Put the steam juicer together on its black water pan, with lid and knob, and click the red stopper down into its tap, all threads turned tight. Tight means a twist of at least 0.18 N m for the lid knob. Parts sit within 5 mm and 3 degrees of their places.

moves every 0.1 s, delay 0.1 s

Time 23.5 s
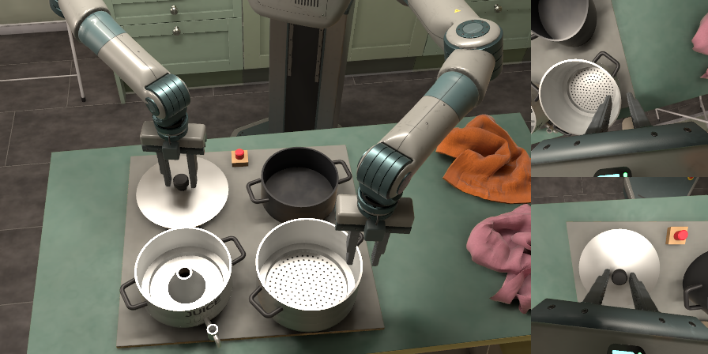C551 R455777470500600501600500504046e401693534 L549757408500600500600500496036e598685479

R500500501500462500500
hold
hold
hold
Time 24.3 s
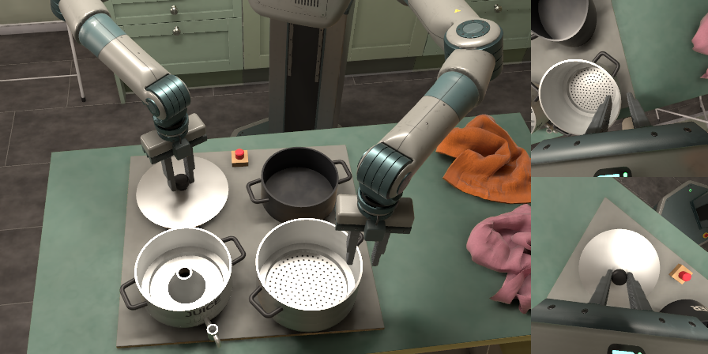C551 R455777470500600501585500553033e401695534 L549757408500600500600500496036e598686479

R500499501500509500500
R500500501499525500500e502497499
R500500501499542500500
R500501501500555500500
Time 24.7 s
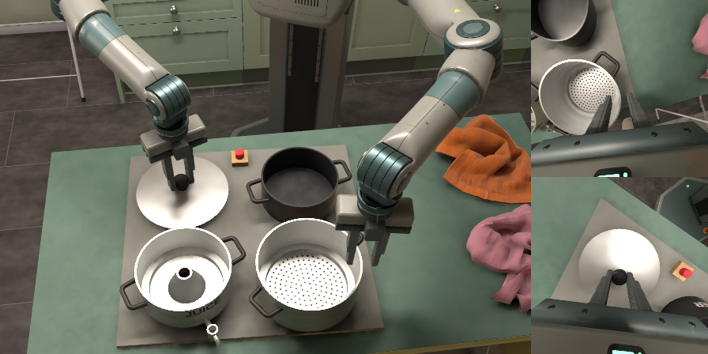C551 R455777470500600501590500544033e401695534 L549757408500600500600500496036e598686479

R500501501500563500500
R500501501500566500500
R499501501500567500500e502497499
R499501501500567500500
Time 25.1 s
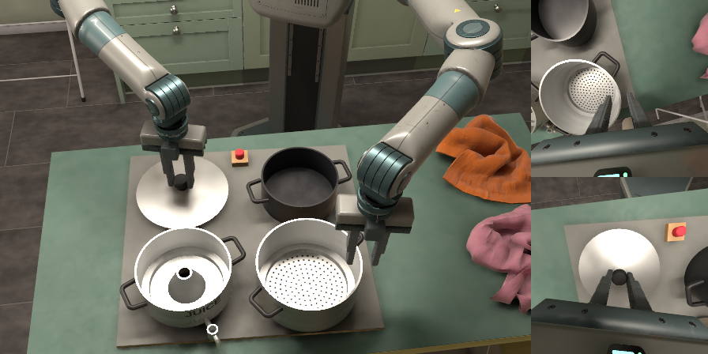C551 R455777470500600501595500469033e402693534 L549757408500600500600500496036e598686479

R499501501500568500500
R499501501500568500500e504493498
R499501501500568500500
R499501501500568500500
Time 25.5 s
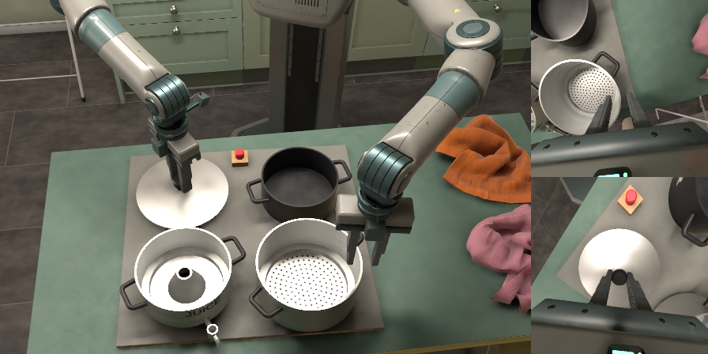C551 R455777469501600500545500411033e402690534 L549757408500600500600500496036e598686479

R499501501500568500500
R499501501500568500500
R499501502500568500500
R499502502500568500500e506493497
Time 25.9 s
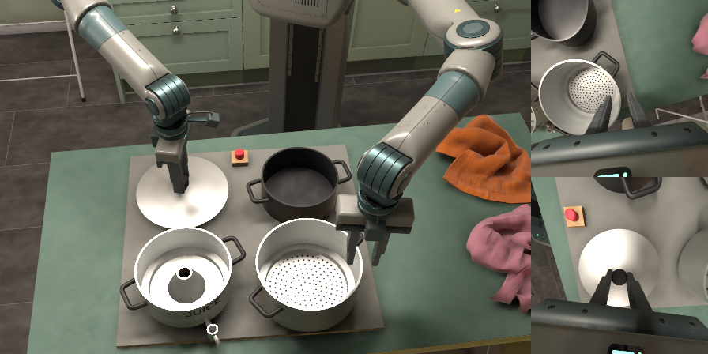C551 R455777469501600500468500405033e403688534 L549757408500600500600500496036e598686479

R499502502500568500500
R499502502500568500500
R499502502500568500500
R499502502500568500500
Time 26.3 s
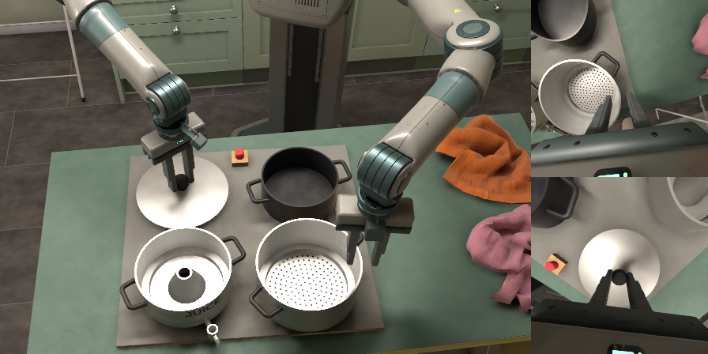C551 R455777469500600499415500447033e404685534 L549757408500600500600500496036e598686479

R499502502500567500500e507492497
R499502502500567500500
R499502502500568500500
R499502502500568500500
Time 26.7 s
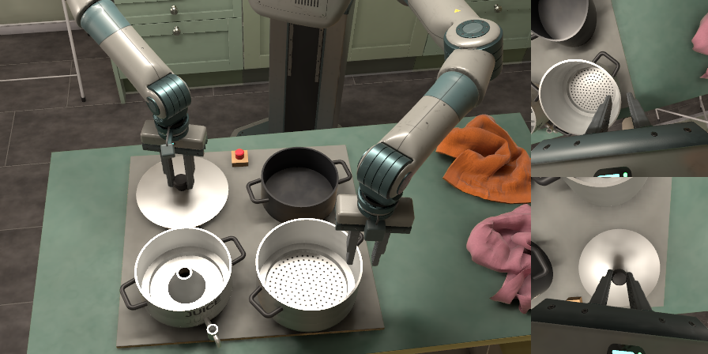C551 R455777469500600499403500523033e406681534 L549757408500600500600500496036e598686479

R500502502500568500500e509491497
R500502502500568500500
R500502502500568500500
R500502502500568500500
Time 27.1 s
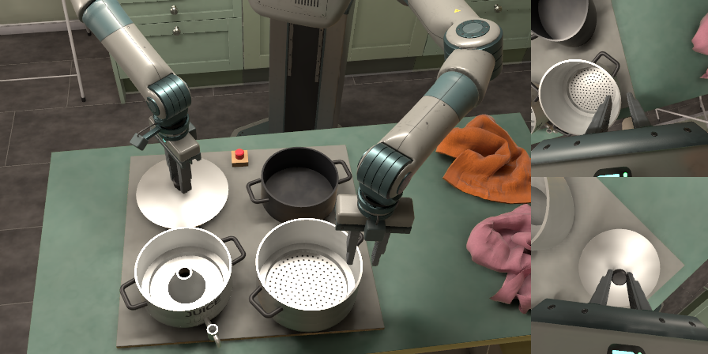C551 R455777469499600500456500590033e409677533 L549757408500600500600500496036e598686479

R500502502500565500500
R500502502500561500500e511489497
R500503502500552500500
R500504502500542500500
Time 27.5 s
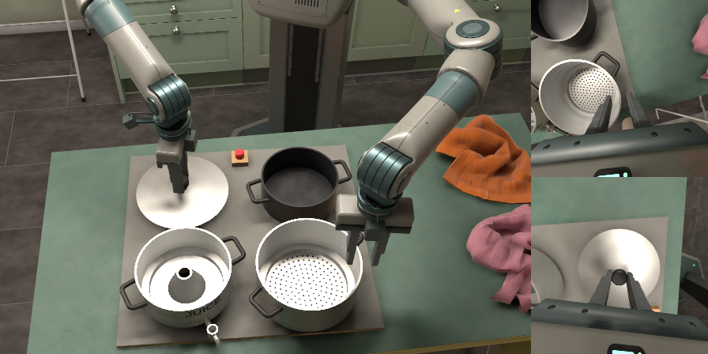C551 R455777469499600500529500596033e412672533 L549757408500600500600500496036e598686479

R500505502500532500500
R499506502500524500500
R499506502500517500500
R499505502500511500500
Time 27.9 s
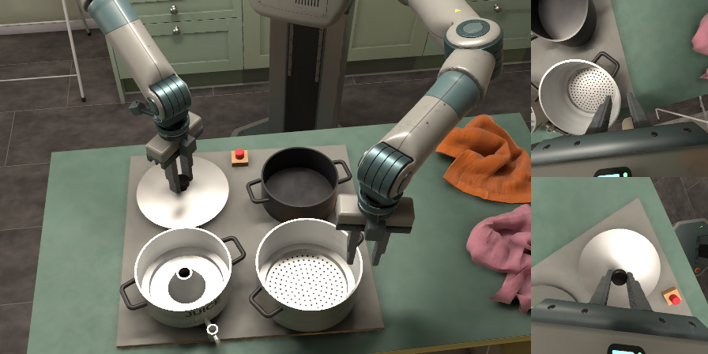C551 R455777469500600500560500580033e413670532 L549757408500600500600500496036e598686479

hold
hold
hold
hold
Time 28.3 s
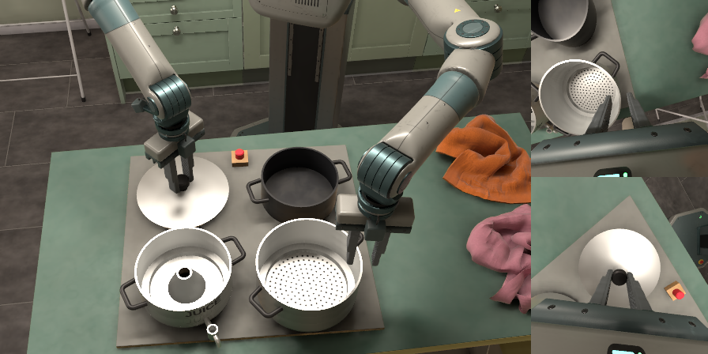C551 R455777469500600500565500576033e414670532 L549757408500600500600500496036e598686479

R499503502
R499501502500501500517
R499500502
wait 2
R500497502
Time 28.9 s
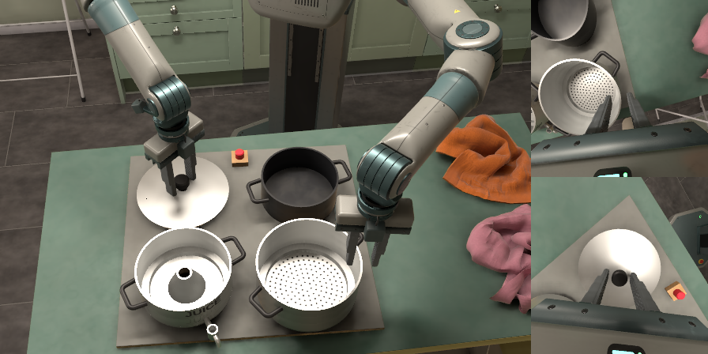C551 R455778469500600500565500576050e414670533 L549757408500600500600500496036e598686479

R500493501
R499487501
R499482500500499500500
R500478499500497500500
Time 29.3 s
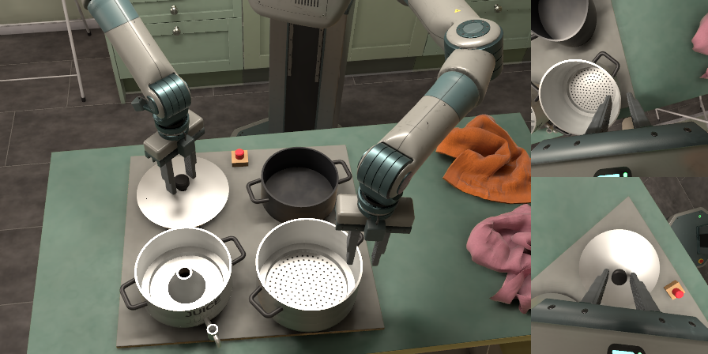C551 R455775469499600500565500576050e413668533 L549757408500600500600500496036e598686479

R504475490500493500500
R509472477500489499500
R514471461500486499500
R518472449500484500486
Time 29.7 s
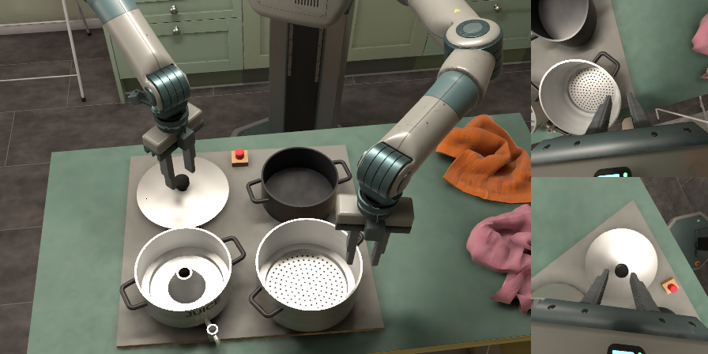C551 R457767465500600500558500581050e417667532 L549757408500600500600500496036e598686479

R521476441499483500500
R523481439499483500500
R521491443499484500500
R518500450499485500500
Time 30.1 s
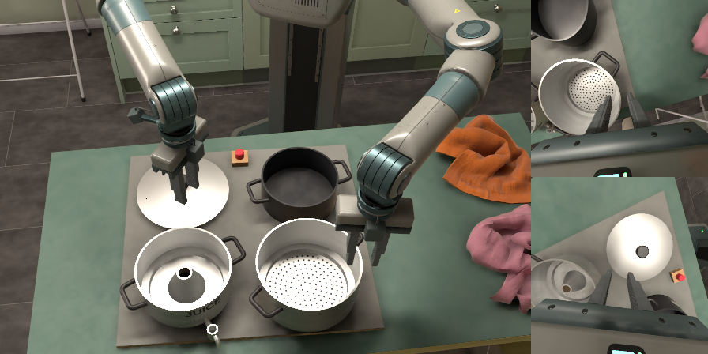C551 R463760447500600501544499590036e429673524 L549757408500600500600500496036e598686479

R514506462499488500500
R510508474498491500500
R506507485498494500500
hold
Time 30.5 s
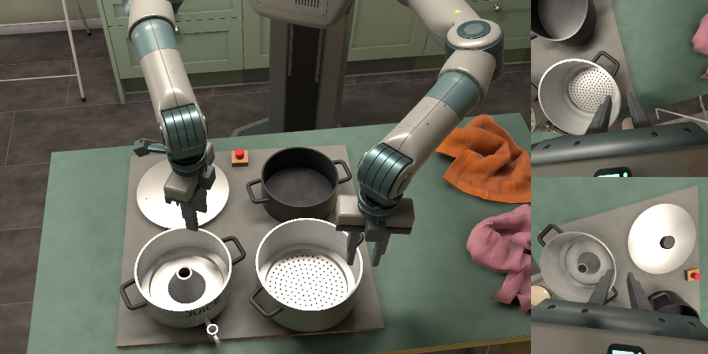C551 R469761432501600501529499596036e449687515 L549757408500600500600500496036e598685479

hold
hold
hold
hold
hold
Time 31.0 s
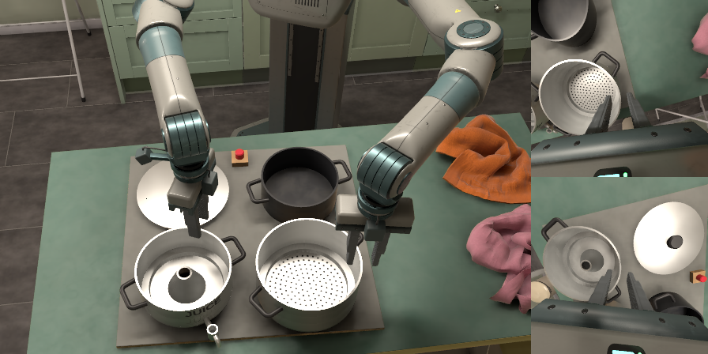C551 R469762430501600500527500596036e451688515 L549757408500600500600500496036e598685479

hold
R499499504
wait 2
R499499503
hold
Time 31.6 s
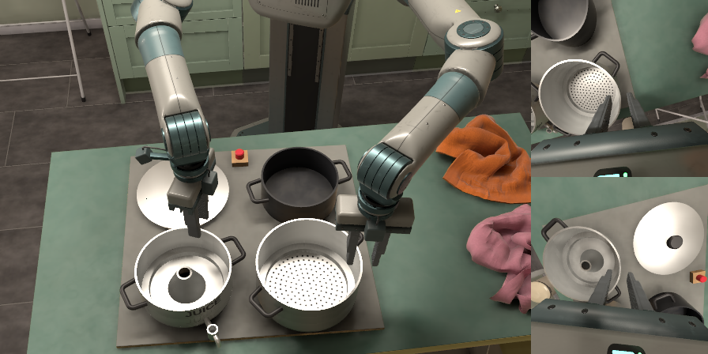C551 R469762430501600500527500596036e450688515 L549757408500600500600500496036e598686479

hold
R499505504500500501500
R499513504
R499525504
R499534503
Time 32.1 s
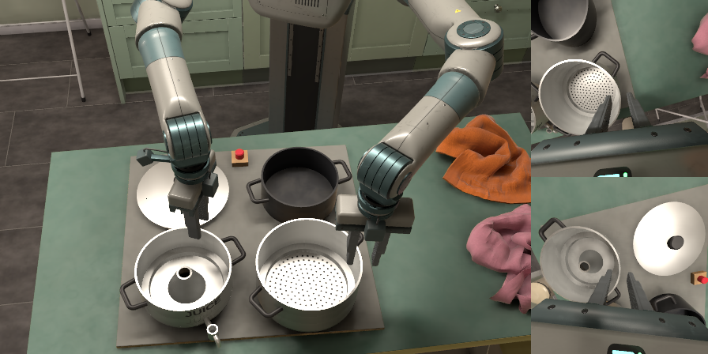C551 R469765431500600500527500596036e450688515 L549757408500600500600500496036e598686479

R499534503
R500526503
R500515503500500500500
R500507503
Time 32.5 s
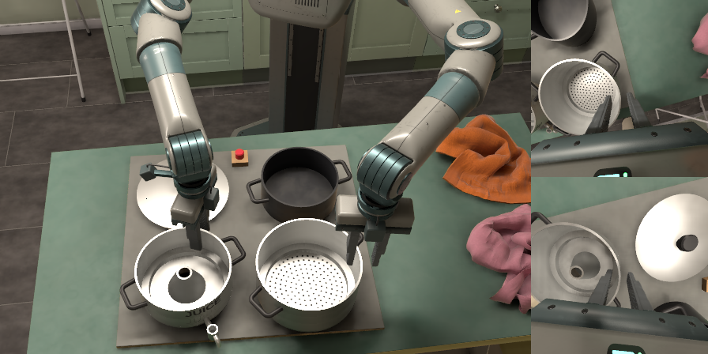C551 R469776431500600500527500596036e449695514 L549757408500600500600500496036e598686479

hold
hold
hold
R499499502500500500464
hold
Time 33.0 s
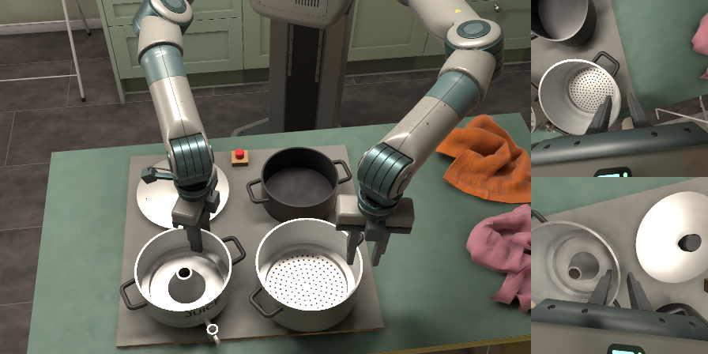C551 R469776431500600500527500596036e450695514 L549757408500600500600500496036e598685479

hold
hold
R498496503
R497491503
R490481502500497500500
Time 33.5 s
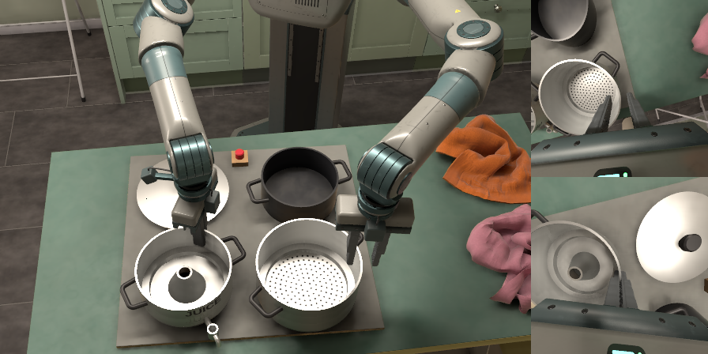C551 R469776431500600500527500596002e450696514 L549757408500600500600500496036e598686479

R482469501499494500500
R473459501498489500500
R465450503498484500500
R463449505498479500500
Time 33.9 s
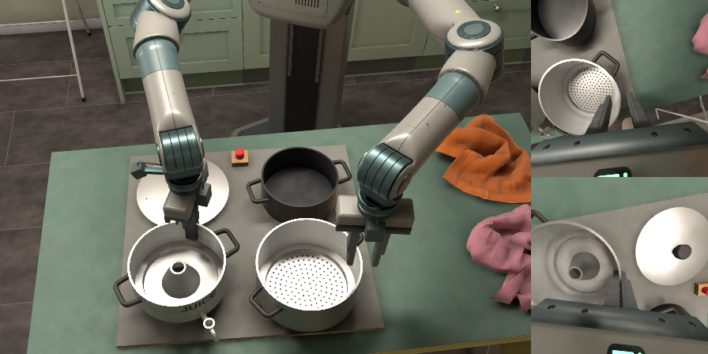C551 R463767431500600501519499598003e446690515 L549757408500600500600500496036e598685479

R465453506498477500500
R471459508499476501500
R476464508499476501500
R480468508499476501500
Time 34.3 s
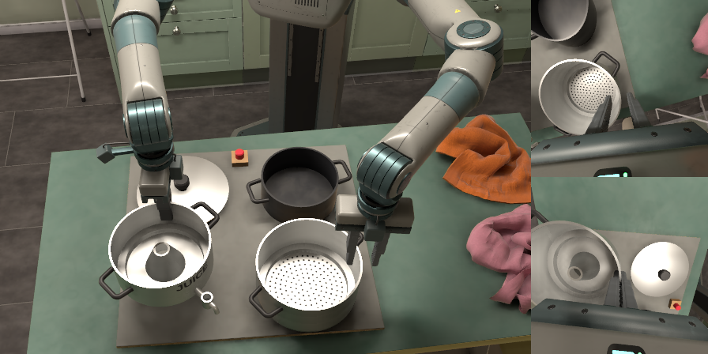C551 R452752432500600501492499600003e440683518 L549757408500600500600500496036e598685479

R484471507498476500500
R487475507498476500500
R489478507499476500500
R493480507499476500500
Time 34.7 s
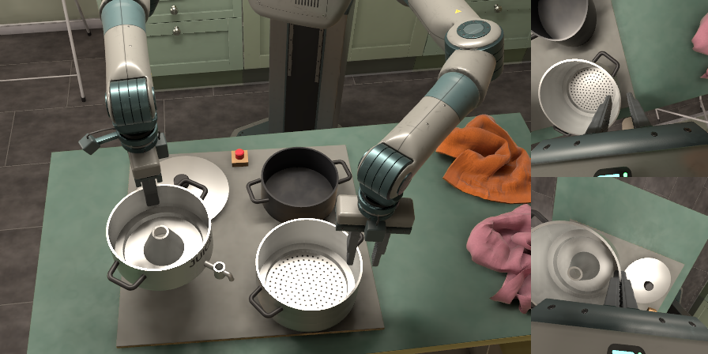C551 R446743434499600500463499593003e437678520 L549757408500600500600500496036e598685479

R496482506499476499500
R498484506499476499500
R499486506499477499500
R501487505498477499500
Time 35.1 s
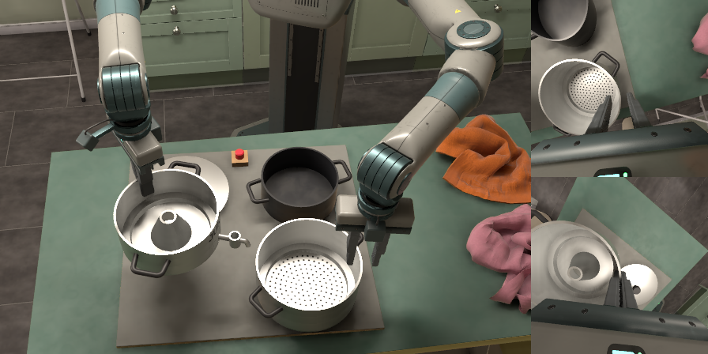C551 R445738436499600501438499579003e436676521 L549757408500600500600500496036e598685479

R504489505498477499500
R507490504498476499500
R509492504499476499500
R511493504499476499500
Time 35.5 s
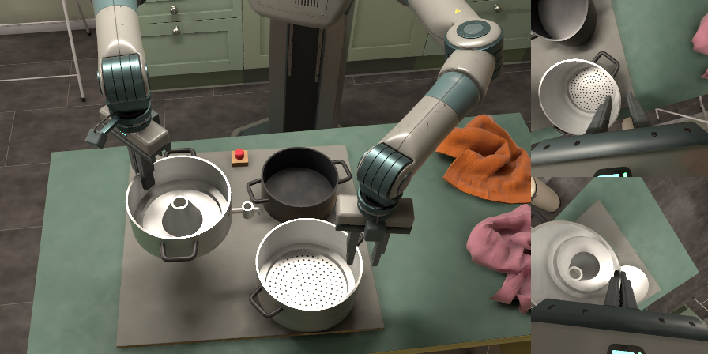C551 R446735436499600500419499559003e434674522 L549757408500600500600500496036e598685479

R514495503499476499500
R516496503499476499500
R517497503499476498500
R519498504499476498500e513502494
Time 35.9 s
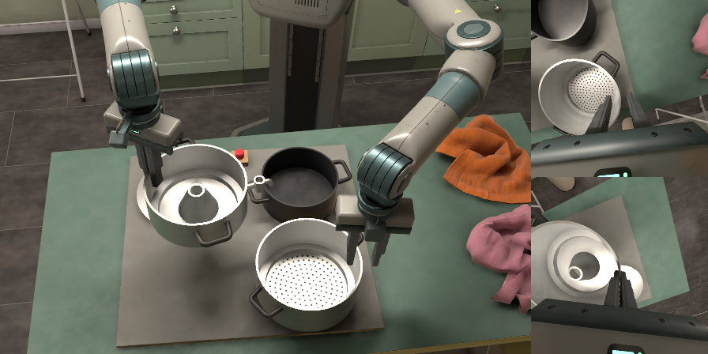C551 R451734437499600500406499533003e435673522 L549757408500600500600500496036e598686479

R521499504499476498500e514502494
R524500504499476499500e514503493
R526500504500476499500e513504494
R528502505500476499500
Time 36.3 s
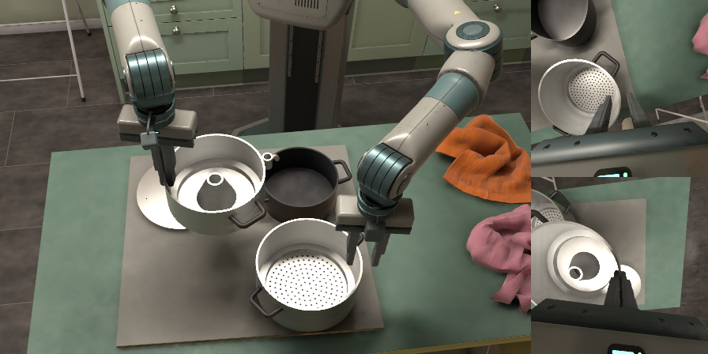C551 R458734437500600499400500505003e438673521 L549757408500600500600500496036e598686479

R529504505500476498500
R531505506500476498500
R533505506500476498500
R535505507500476499500
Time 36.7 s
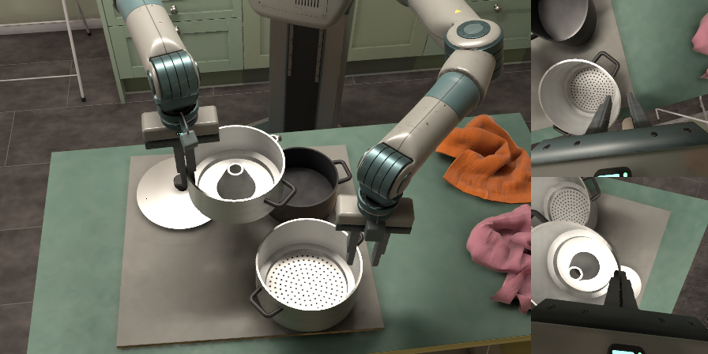C551 R468736438500600500403500476003e441673520 L549757408500600500600500496036e598686479

R537506507500476499500
R539507508500476498500
R540508509500476498500
R541509511501476498500
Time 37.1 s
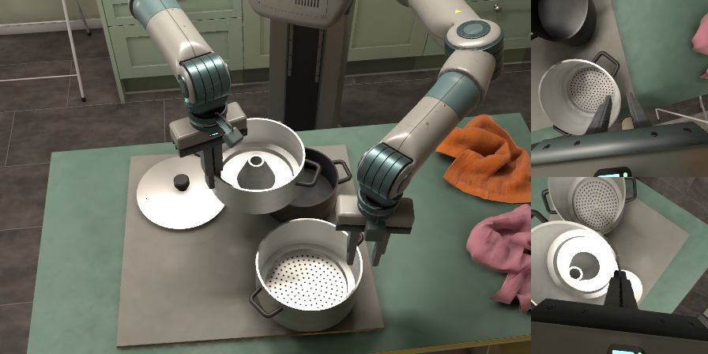C551 R481739440500600499414500450003e446674519 L549757408500600500600500496036e598686479

R542510512501476499500
R544510513501476499500
R546511514500476499500
R543511514501477499500
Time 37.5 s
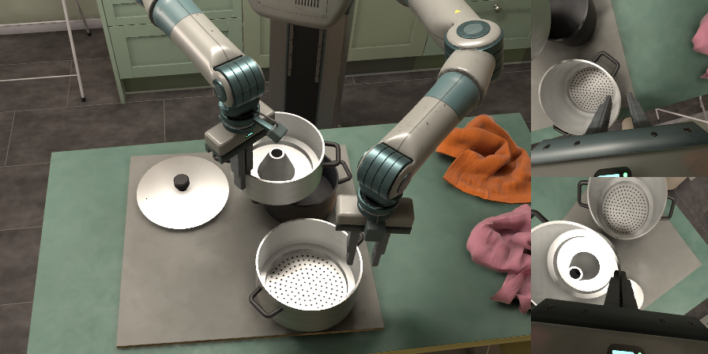C551 R495743443500600500431500427003e452676517 L549757408500600500600500496036e598686479

R539510514501480499500
R531507512501484498500
R524505511501488498500
R515503508501492499500
